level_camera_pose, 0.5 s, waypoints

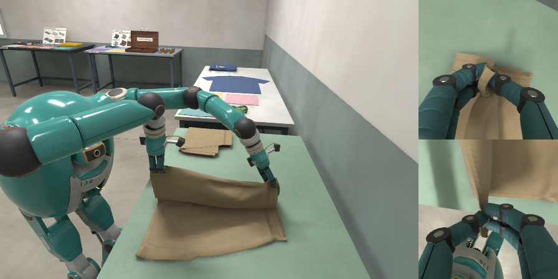R -141 450 695, 0 96 27, -3 27 -96, 0, tips 0 -8 144, 12 2 144, -12 3 144. L 246 555 768, 49 87 -11, 13 -19 -97, 0, tips 0 5 145, 12 -5 147, -12 -5 147. Base. Camera 1479, 1 45 89, 100 -3 0
R465613424500596527497527404000t500500500i500500500m500500500 L561639442549587489513481403000t500500500i500500500m500500500 B500500500

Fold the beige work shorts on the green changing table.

R464616421501595530497530405000t500525484i500483491m500483491 L561640440550586491512482402000t500471480i500524486m500524486
